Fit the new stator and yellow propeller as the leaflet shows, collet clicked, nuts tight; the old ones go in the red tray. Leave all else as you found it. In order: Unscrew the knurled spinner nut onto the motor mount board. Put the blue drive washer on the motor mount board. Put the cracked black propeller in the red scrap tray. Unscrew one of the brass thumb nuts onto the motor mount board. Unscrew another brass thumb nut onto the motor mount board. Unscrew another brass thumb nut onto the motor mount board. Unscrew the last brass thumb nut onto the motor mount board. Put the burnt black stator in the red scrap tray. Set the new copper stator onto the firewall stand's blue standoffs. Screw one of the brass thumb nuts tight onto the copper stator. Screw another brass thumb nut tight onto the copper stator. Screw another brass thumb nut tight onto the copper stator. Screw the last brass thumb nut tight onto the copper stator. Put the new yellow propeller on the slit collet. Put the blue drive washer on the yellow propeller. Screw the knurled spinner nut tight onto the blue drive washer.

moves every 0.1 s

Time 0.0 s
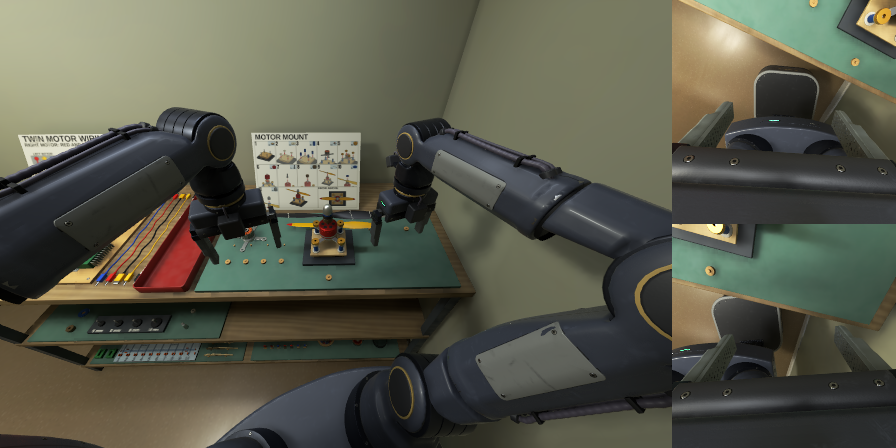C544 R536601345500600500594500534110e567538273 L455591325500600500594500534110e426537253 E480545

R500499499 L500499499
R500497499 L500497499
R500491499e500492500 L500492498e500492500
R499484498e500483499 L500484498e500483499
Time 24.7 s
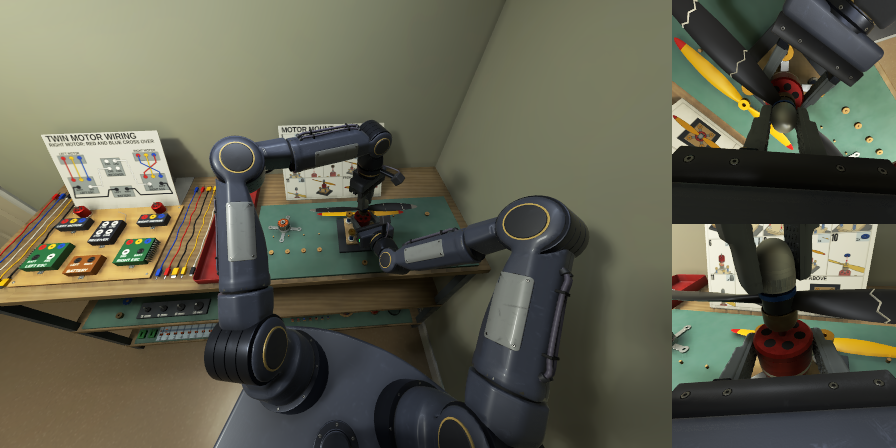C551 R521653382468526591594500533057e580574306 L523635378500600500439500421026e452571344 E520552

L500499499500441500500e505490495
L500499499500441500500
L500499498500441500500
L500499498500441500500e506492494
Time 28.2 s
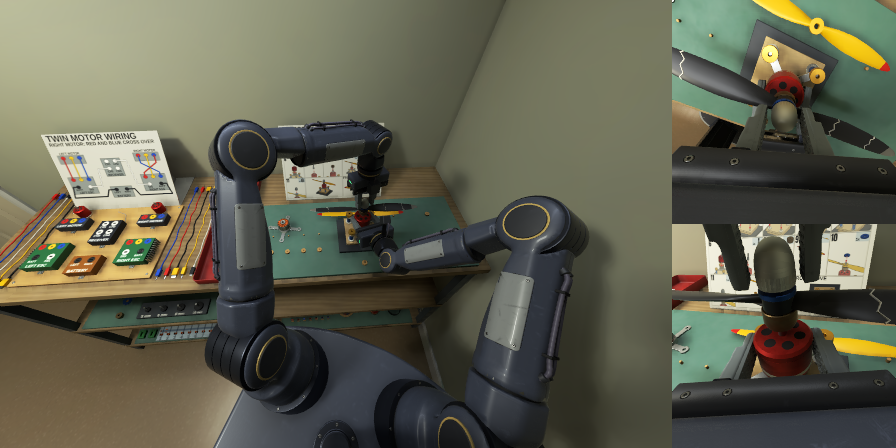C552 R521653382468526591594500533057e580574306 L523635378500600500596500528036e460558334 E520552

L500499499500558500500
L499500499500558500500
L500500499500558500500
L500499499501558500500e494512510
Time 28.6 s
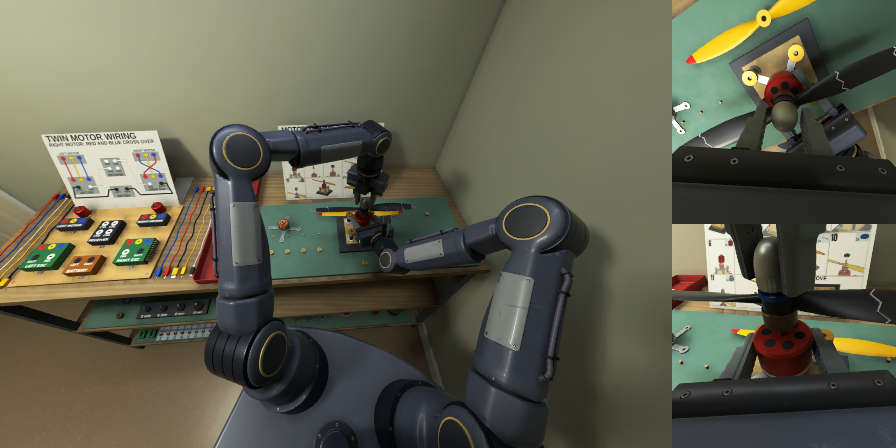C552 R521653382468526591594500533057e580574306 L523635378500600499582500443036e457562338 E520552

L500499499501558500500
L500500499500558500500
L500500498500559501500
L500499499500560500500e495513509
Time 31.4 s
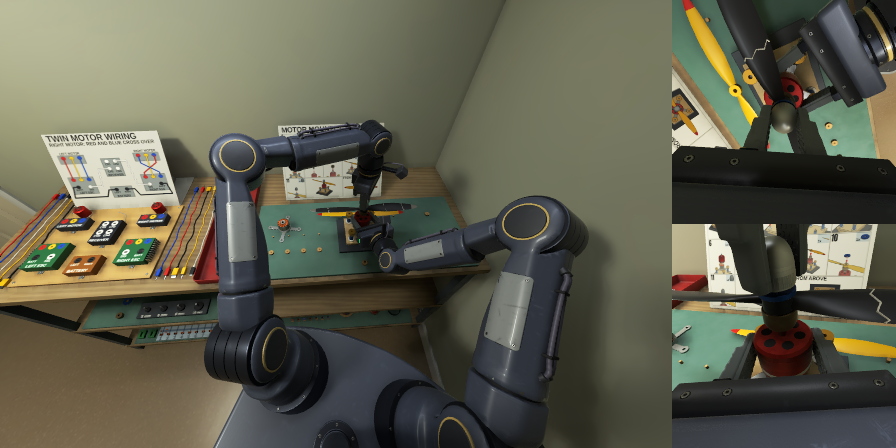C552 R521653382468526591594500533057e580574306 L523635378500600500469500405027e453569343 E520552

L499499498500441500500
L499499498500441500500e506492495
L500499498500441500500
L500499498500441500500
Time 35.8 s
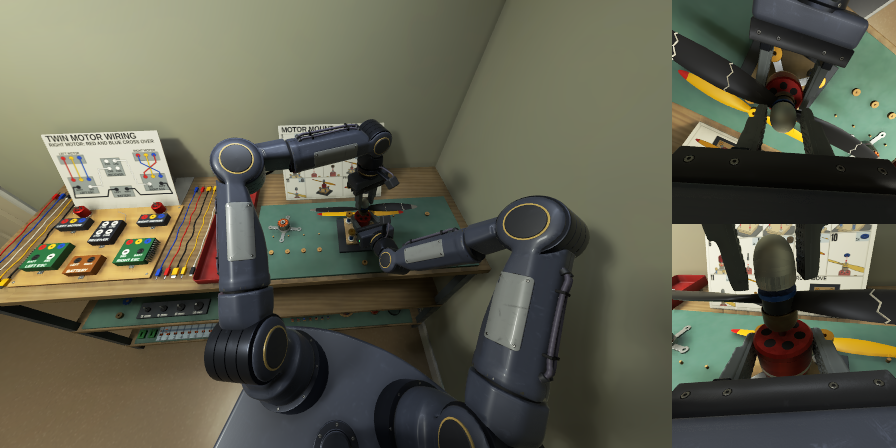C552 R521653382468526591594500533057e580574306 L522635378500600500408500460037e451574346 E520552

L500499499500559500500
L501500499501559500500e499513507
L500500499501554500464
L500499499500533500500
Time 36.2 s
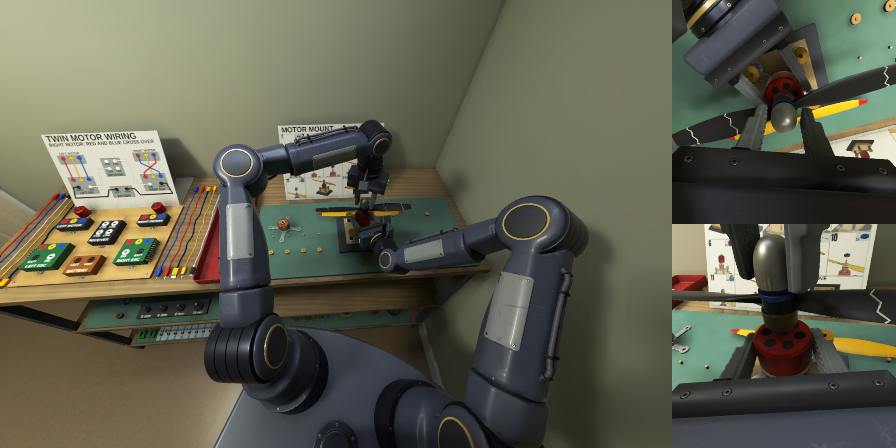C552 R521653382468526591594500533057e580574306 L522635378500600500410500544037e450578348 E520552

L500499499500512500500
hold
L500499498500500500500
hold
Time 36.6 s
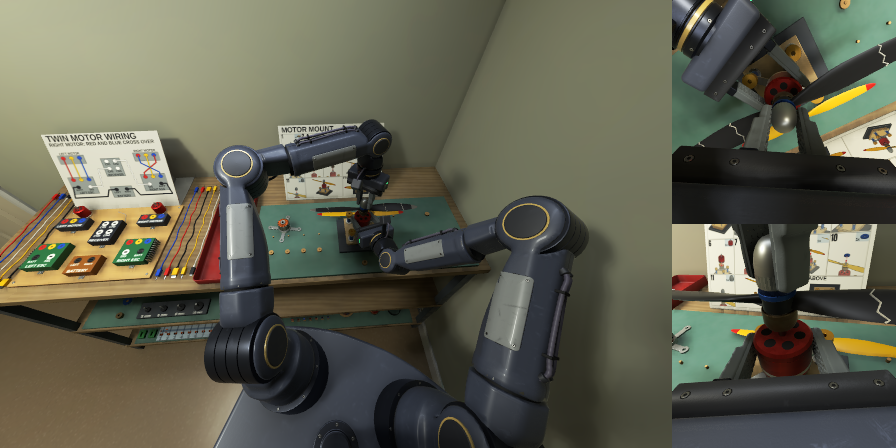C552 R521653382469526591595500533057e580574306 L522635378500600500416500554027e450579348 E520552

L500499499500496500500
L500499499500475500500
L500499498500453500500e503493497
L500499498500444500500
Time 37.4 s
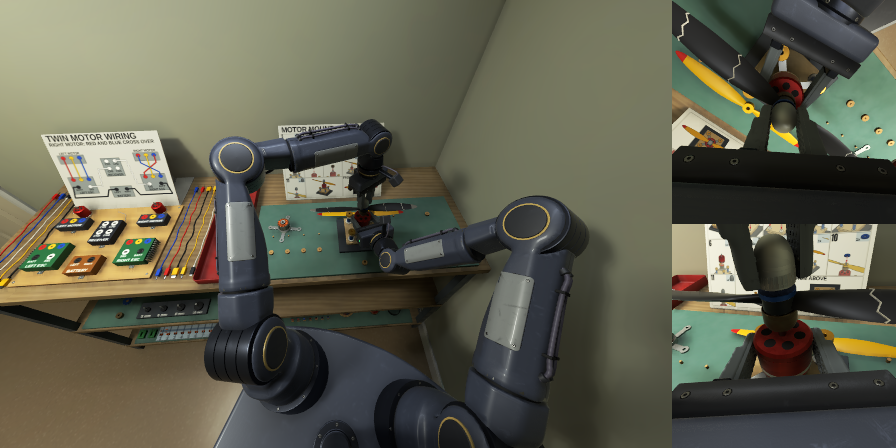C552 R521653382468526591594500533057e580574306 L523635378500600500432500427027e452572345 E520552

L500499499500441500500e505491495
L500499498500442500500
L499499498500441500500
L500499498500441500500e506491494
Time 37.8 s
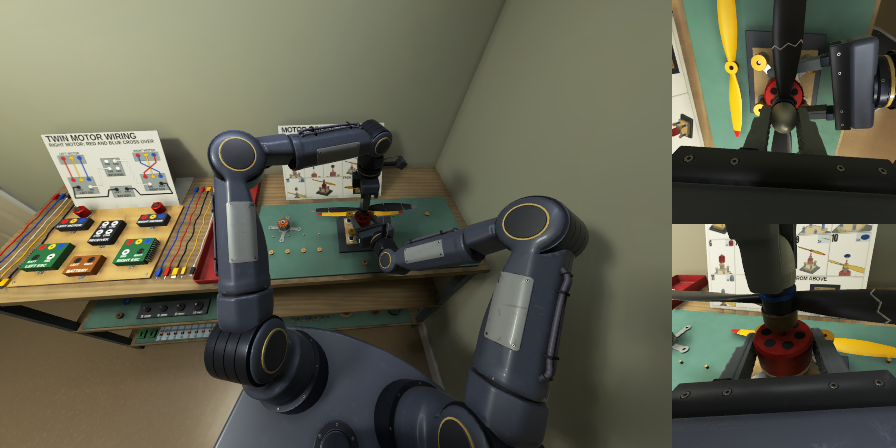C552 R521653382468526591594500533057e580574306 L523635378500600500513500401027e454566341 E520552

L500499498500441500500
L500499498499441500500
L500499498499441500500
L500499498500441500500e507493495
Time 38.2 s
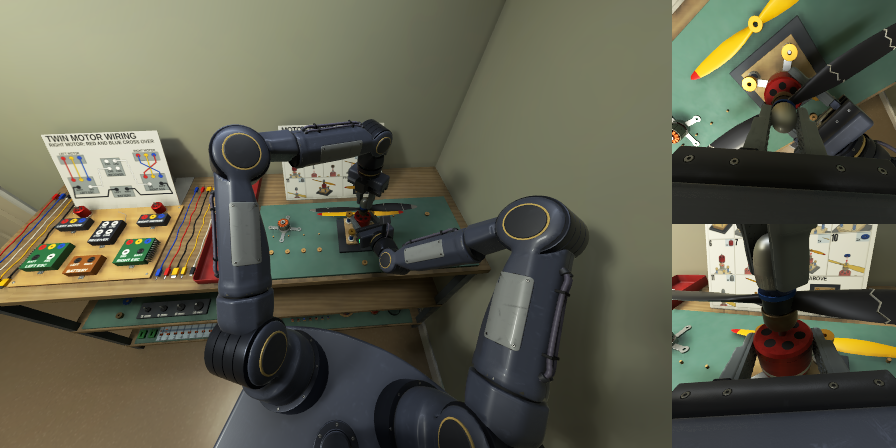C551 R521653382468526591594500533057e580574306 L523635378500600500586500449027e456562338 E520552

L500499498500440500500
L500499498500442500500
L500499498500441500500
L500499498500442500500e507494495
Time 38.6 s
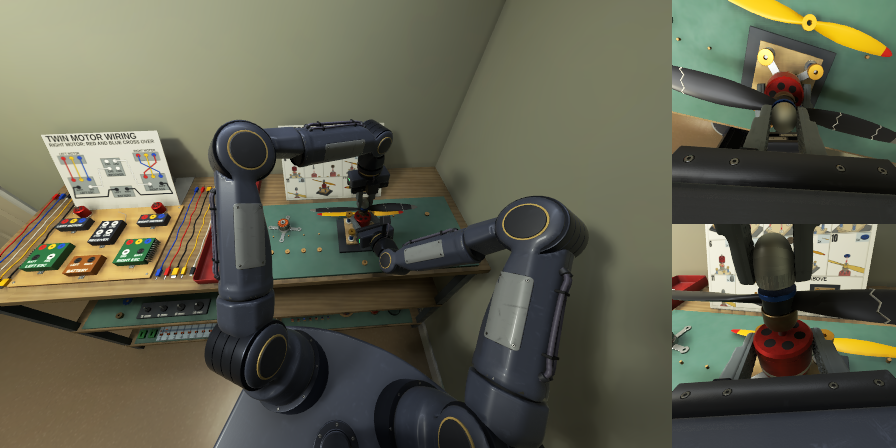C551 R521653382468526591594500533057e580574307 L522635378500600501594500535027e460558334 E520552

L500499498500442500500
L500499498500440499500
L500499498500441500500
L500499498499443500500
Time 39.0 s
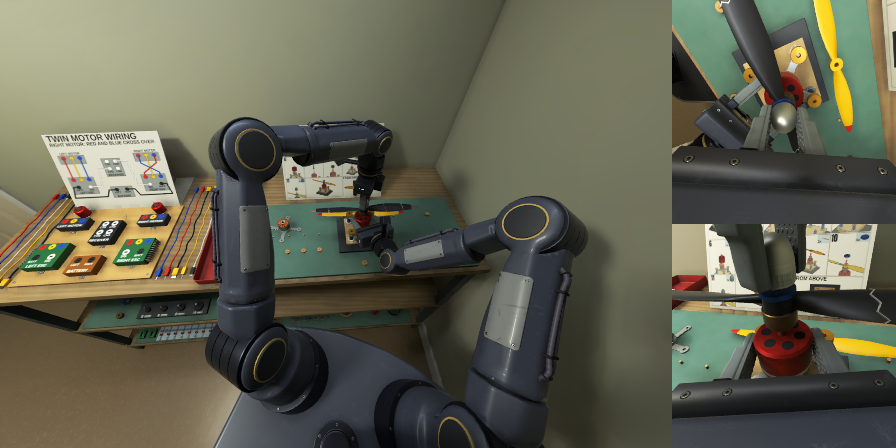C551 R521653382468526591594500533057e580574307 L522635378500600500540500591027e463555331 E520552

L500499499500447500500e507497495
L500499498500466500500
L500499498500488500500
hold
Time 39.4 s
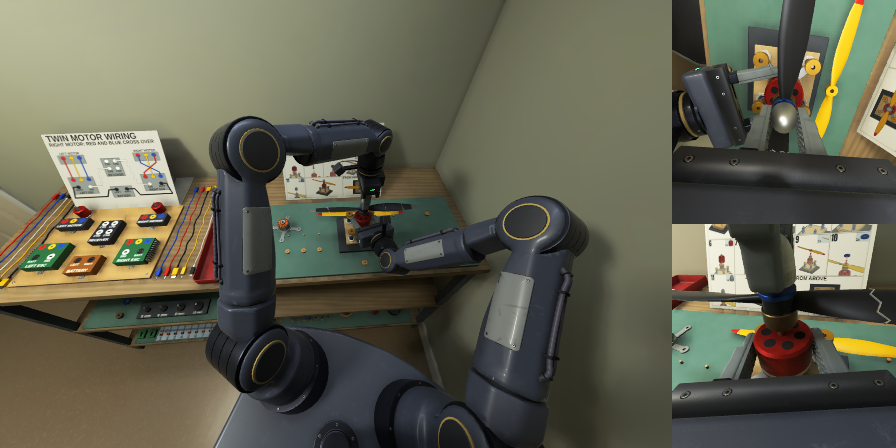C552 R521653382468526591594500533057e580574306 L522635378500600500490500599027e465553329 E520552

hold
L500499499500500500510
hold
hold
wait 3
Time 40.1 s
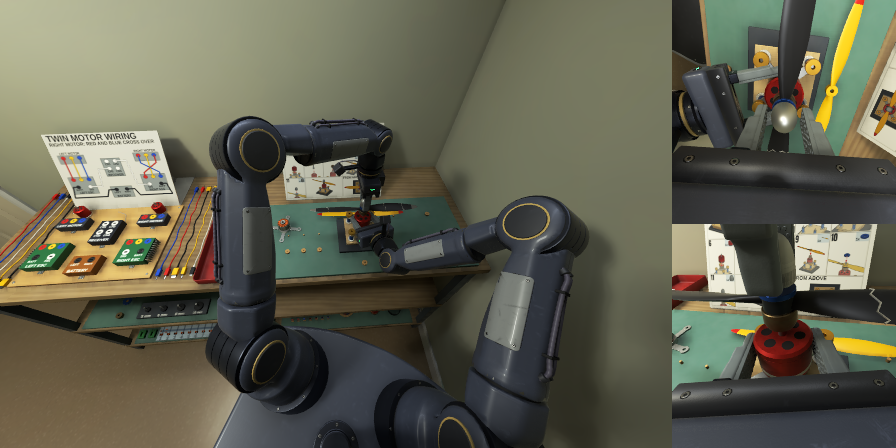C551 R521653382468526591594500533057e580574306 L522635378500600500490500599037e465553329 E520552

L500500499500504500500
L500500499500525500500
L500499499500547500500
L499499499500557500500
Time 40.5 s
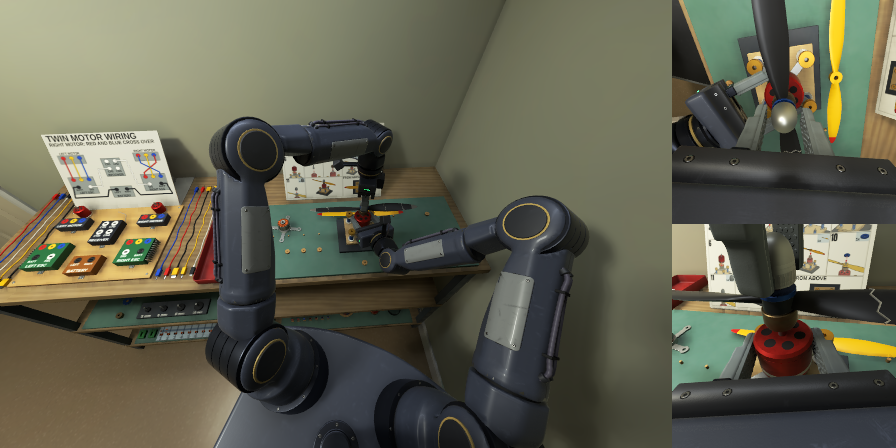C551 R521653382468526591594500533057e580574306 L523635378500600500517500599037e464554331 E520552

L499499499500558500500e491509510
L500500498500559500500
L500500498500559500500
L500499498500559500500
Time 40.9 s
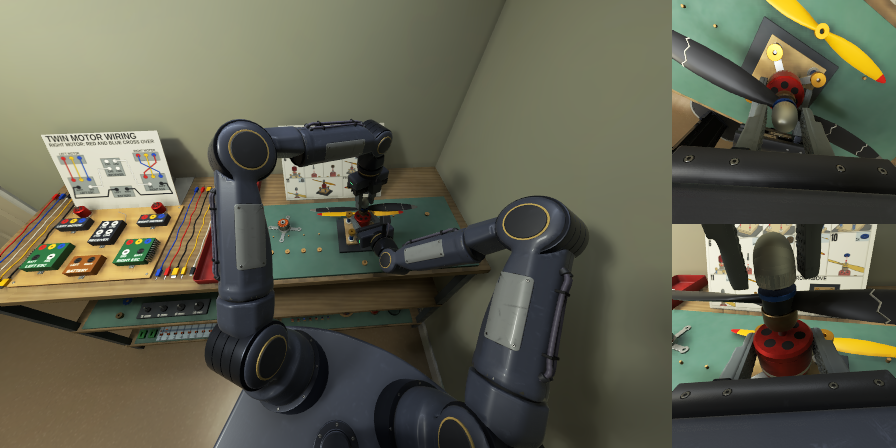C552 R521653382468526591594500533057e580574306 L522635378500600500592500540037e460557334 E520552

L500499499500559500500e493511510
L500499499500559500500
L500500499500558500500
L500500499501559500500e494512510
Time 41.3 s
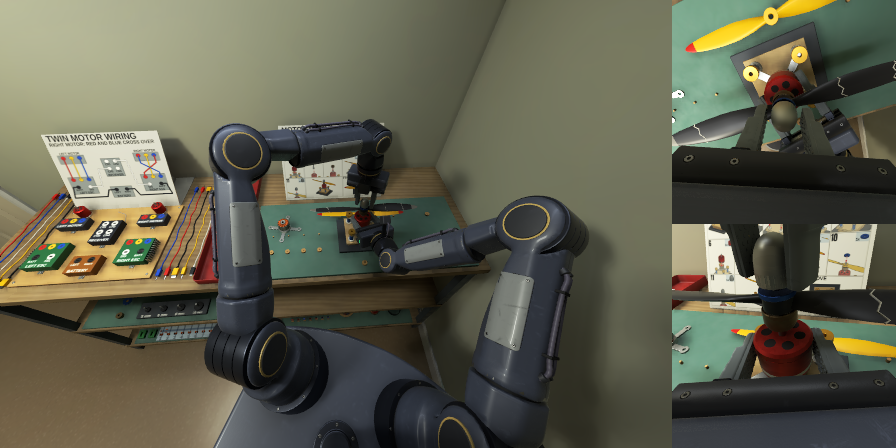C552 R521653382468526591594500533057e580574306 L523635378500600500588500453037e457561338 E520552

L500499499501559500500
L500499499500558500500
L500499498500558501500e496512509
L500499499500559501500
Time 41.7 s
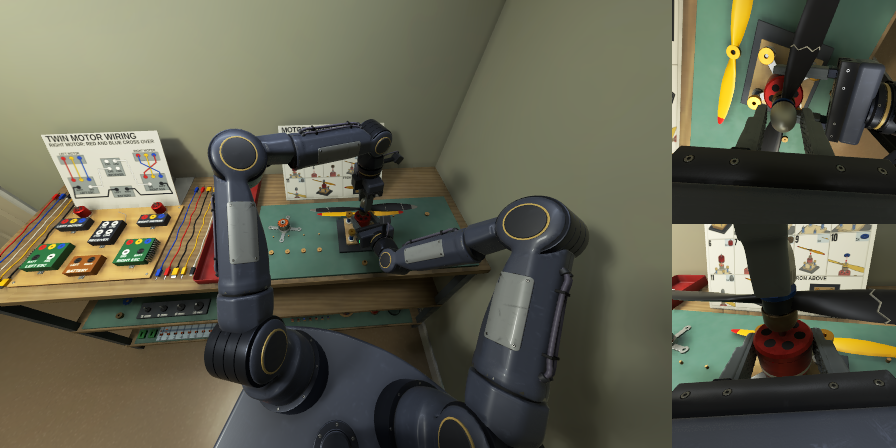C552 R521653382468526591594500533057e580574306 L523635378500600500519500402037e454566341 E520552

L500500499500559500500
L500500499500558500500e496513508
L500499498501558500500
L500499499500559500500
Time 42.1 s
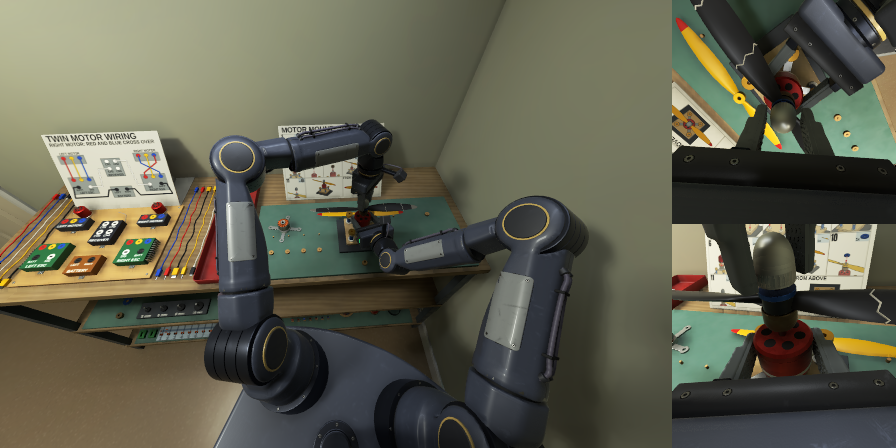C552 R521653382468526591594500533057e580574306 L522635378500600500434500425037e452571344 E520552

L500499499500558500500e498513507
L500500499500558500500
L500500499500560500500
L501499498500560500500e498513507
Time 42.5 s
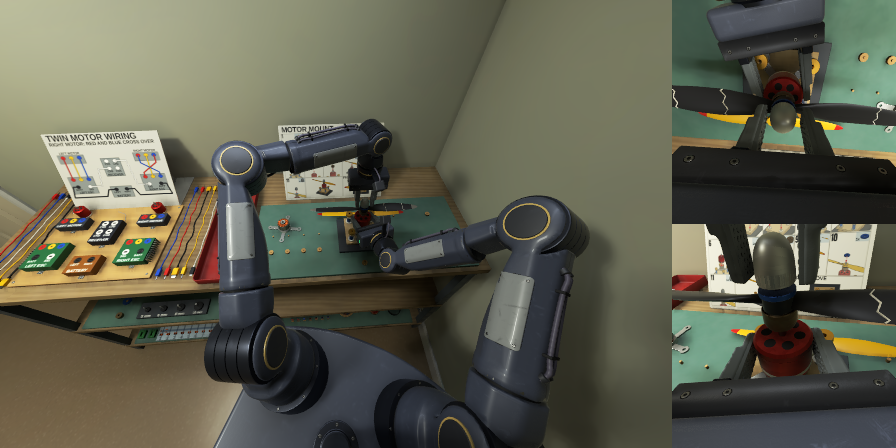C552 R521653382468526591594500533057e580574306 L523635378500600500400500504037e451576347 E520552

L500499499501555500463
L500499499500534500500
L500499498500511500500
hold
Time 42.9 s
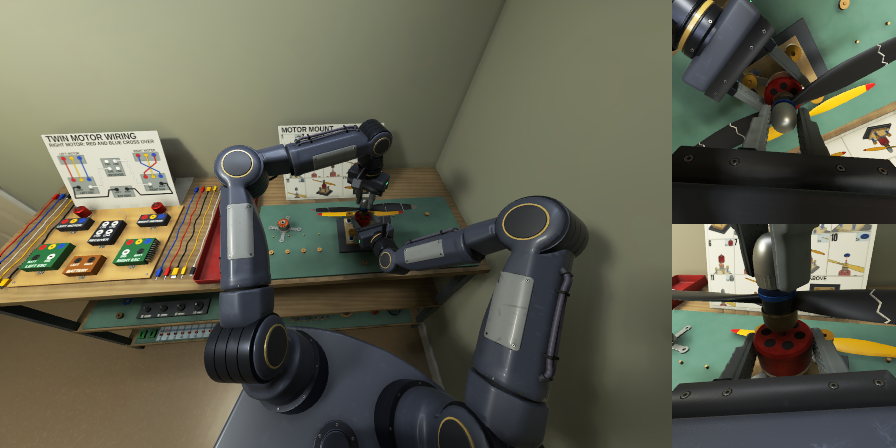C552 R521653382468526591594500533057e580574306 L522635378500600500416500554027e450579348 E520552

hold
hold
L500499499500496500500
L500499499500475500500
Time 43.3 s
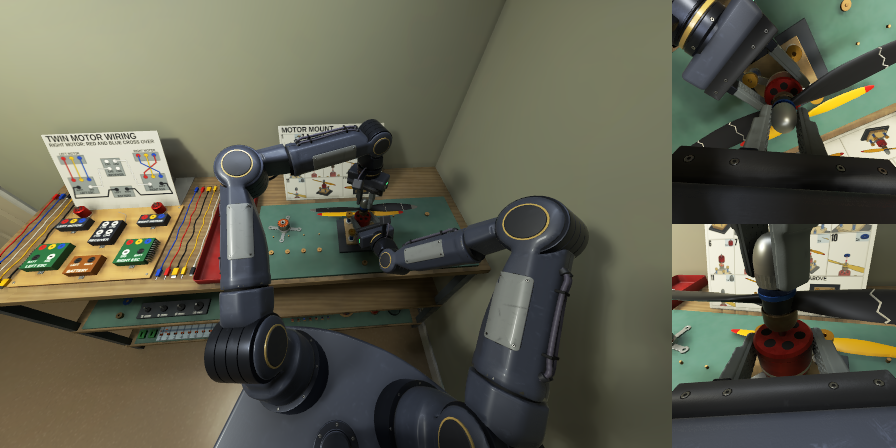C552 R521653382468526591594500533057e580574306 L522635378500600500412500548027e450579348 E520552

L500499499500453500500e502494497
L500499499500443500500
L500499499500442500500
L500499499500441500500e504491495
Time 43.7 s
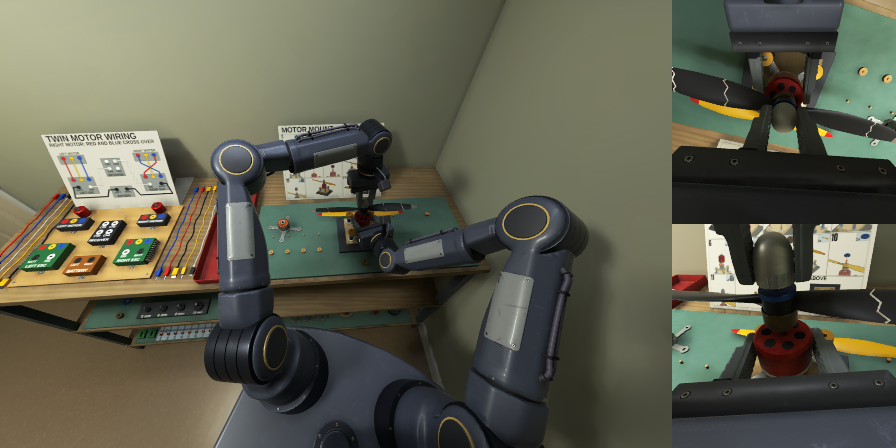C551 R521653382468526591594500533057e580574306 L523635378500600500403500476027e451574346 E520552

L500499499500441500500
L500499499500441500500
L499499499500440501500e505490495
L499499498500441501500
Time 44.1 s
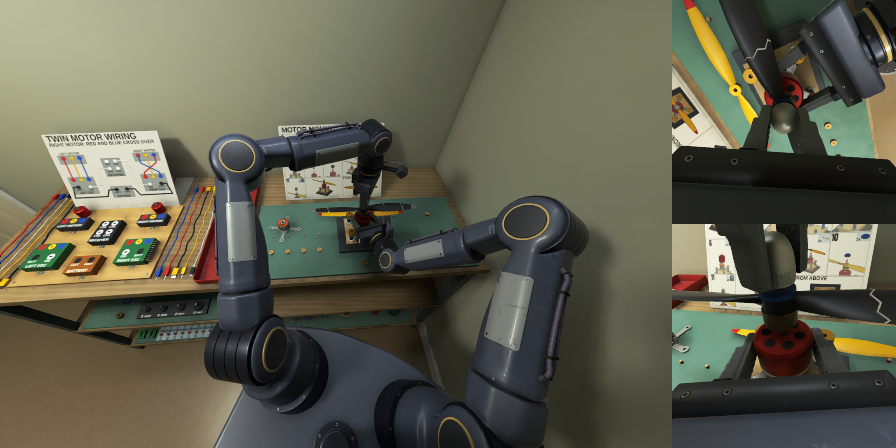C552 R521653382468526591594500533057e580574306 L523635378500600500470500405027e452570343 E520552

L500499498500442500500
L500499498500442500500e506492494
L500499498500441500500
L500499498499442500500
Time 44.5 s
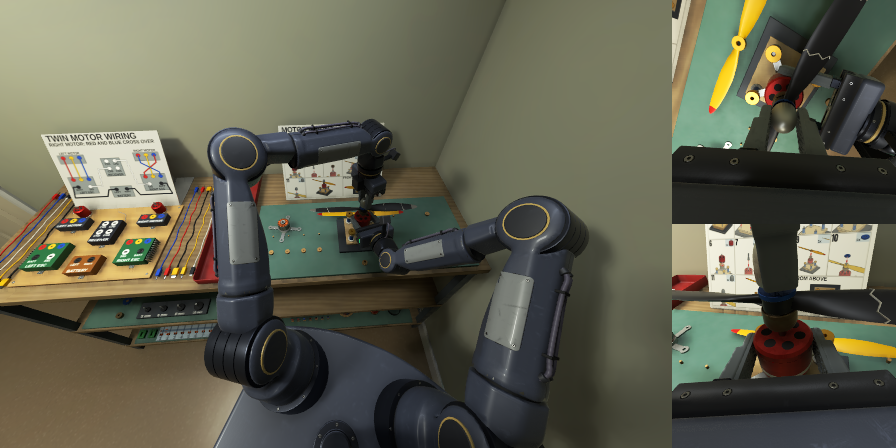C552 R521653382468526591594500533057e580574306 L523635378500600501556500417027e455564340 E520552

L500499498499442500500
L500499498500442500500e507493495
L500499498500441500500
L500499498499441500500
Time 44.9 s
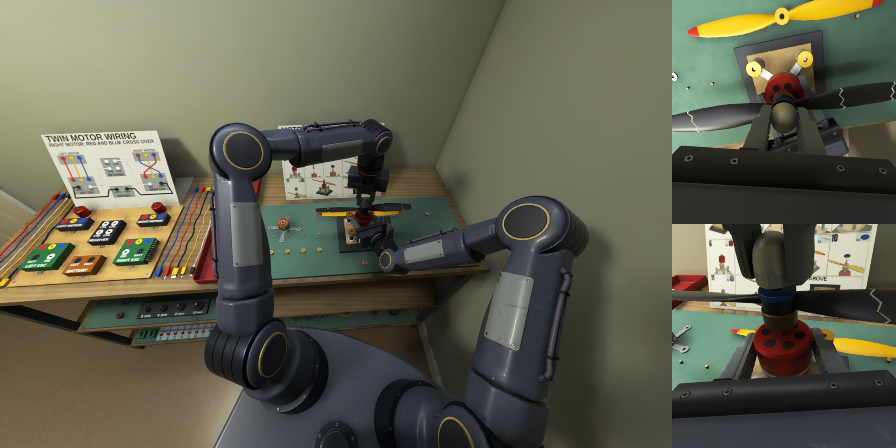C552 R521653382468526591594500533057e580574306 L523635379500600500600500491027e457560337 E520552

L500499498499441500500
L500499498500441500500e507493494
L500499498500441500500
L500499498500441500500
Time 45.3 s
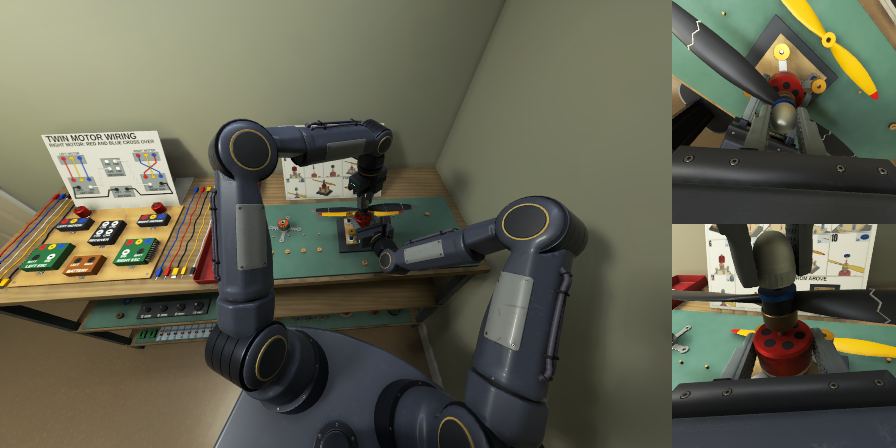C552 R521653382468526591594500533057e580574307 L522635378500600500577500564027e461557333 E520552

L500499499500441500500
L500499499500441500500e508495494
L500499499500446500500
L500498499501467500500
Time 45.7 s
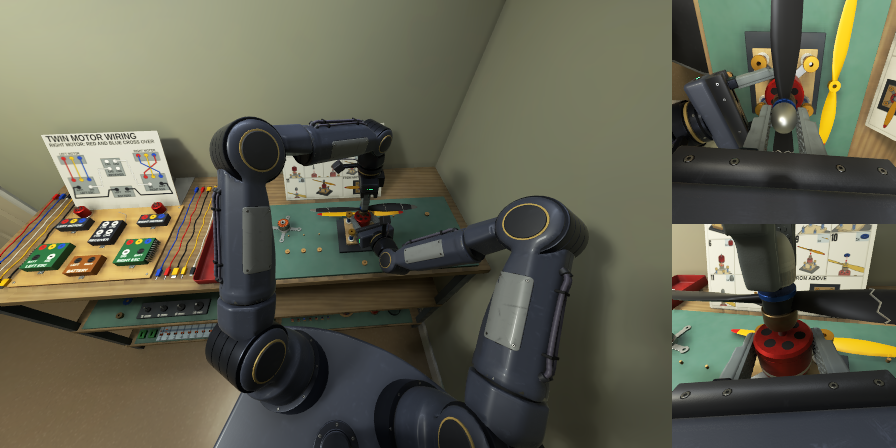C551 R521653382468526591594500533057e580574307 L522635378500600499501501600027e465554330 E520552

L500497499501488500500
hold
hold
hold
L497494497500505500500
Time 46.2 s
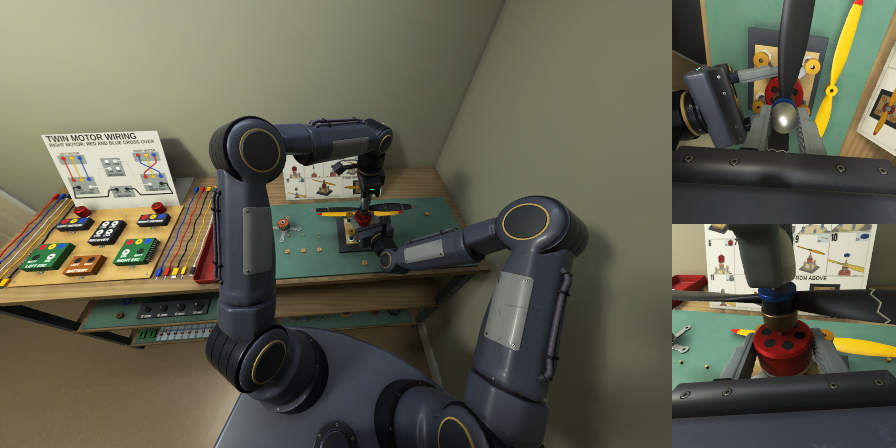C551 R521653382468526591594500533057e580574307 L522634378500600500490500599027e465553329 E520552

L491489494500513500500
L477491489500524500500
L465497484500534500500
L455499480500544500500
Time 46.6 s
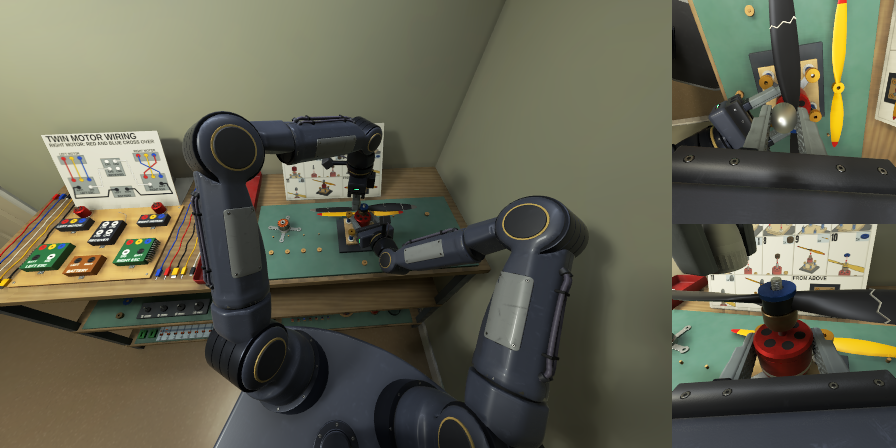C551 R521653382468526591594500533057e580574306 L513631374500600500525500597027e456549325 E520552

L449499477500549500500e457490478
L446499476499552500500e458491474
L447499476499552501500e465490469
L448499476500551501500
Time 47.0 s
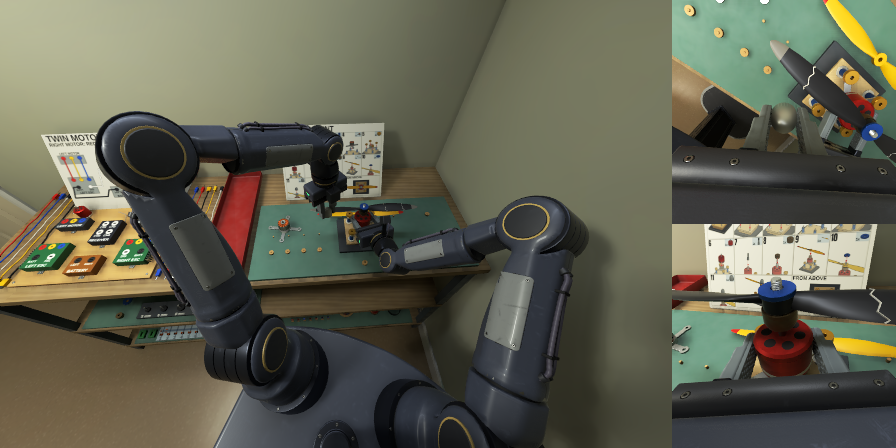C551 R521653382468526591594500533057e580574307 L493631366501600500580499560027e438544312 E520552

L449500477500550501500
L451502478500550501500
L453505478499548501500
L453511478499549501500
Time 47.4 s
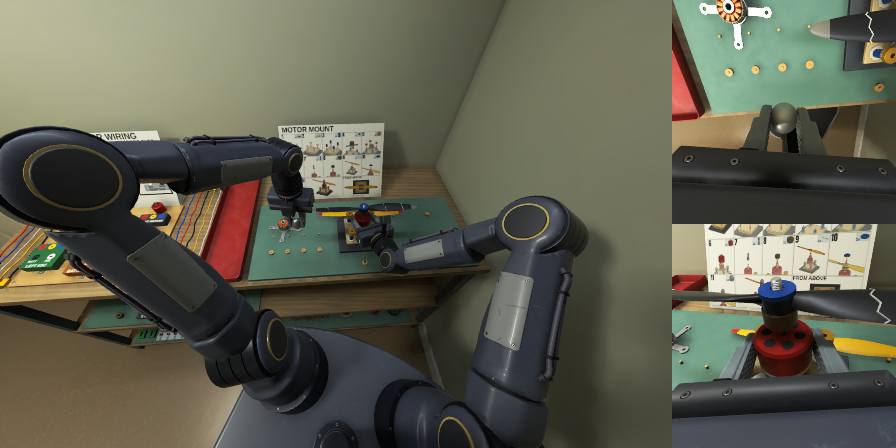C551 R521653382468526591594500533057e580574307 L468633355500600500598500480027e431539295 E520552

L454517479500549500500
L460524482500548500500
L465532484500548501500
L474541488500548501500
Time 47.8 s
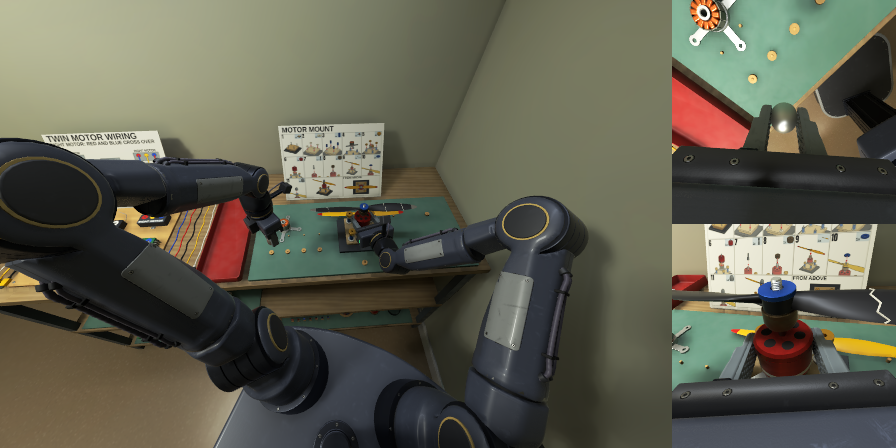C551 R521653382468526591594500533057e580574307 L450644348500600500559500420027e431538288 E520552

L482547491500549500500
L491550495501538500500
L497551497501520500500e482523541
L500544498500508500500
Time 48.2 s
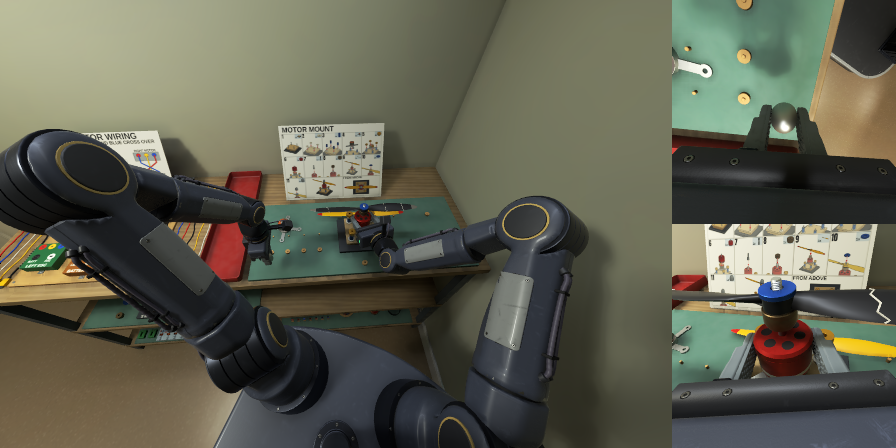C551 R521653382468526591594500533057e580574307 L445666345500600500509499400027e425545303 E520552

L501531499
L501520499
L501512499
L501506499
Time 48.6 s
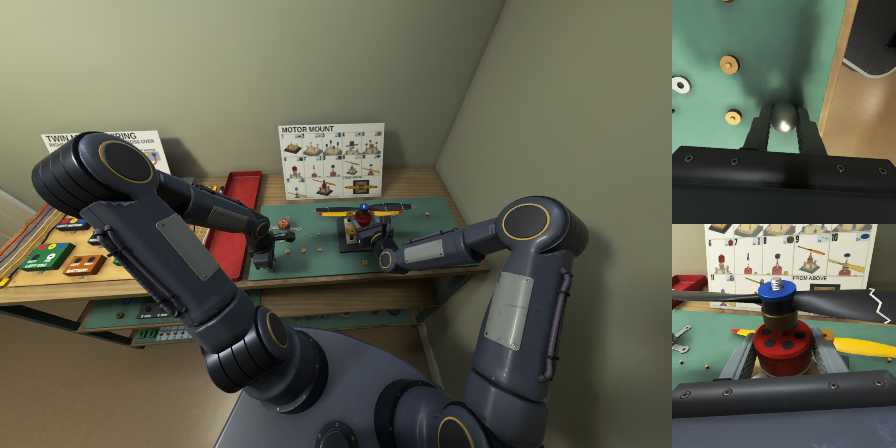C551 R522653382468526591594500533057e580574307 L445677345501600500507499400027e423551312 E520552

hold
hold
L500500498500500500513
hold
hold
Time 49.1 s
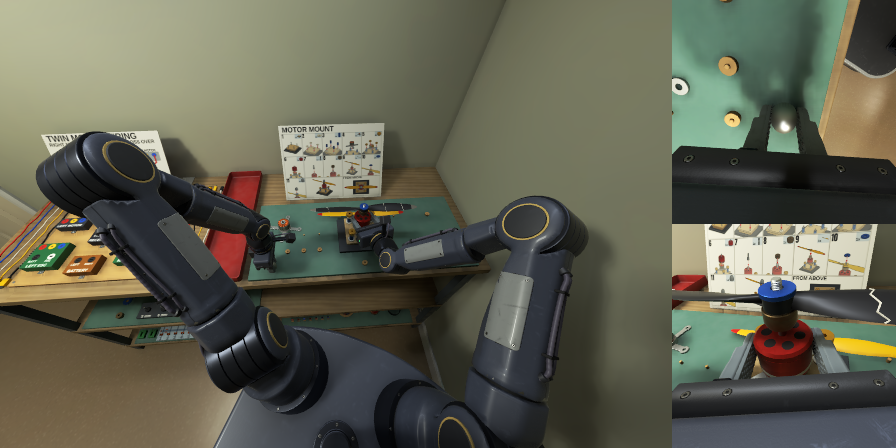C551 R521653382468526591594500533057e580574307 L445677345501600500507500400027e423551312 E520552

L500500499
L500496499
L500483499
L501468499
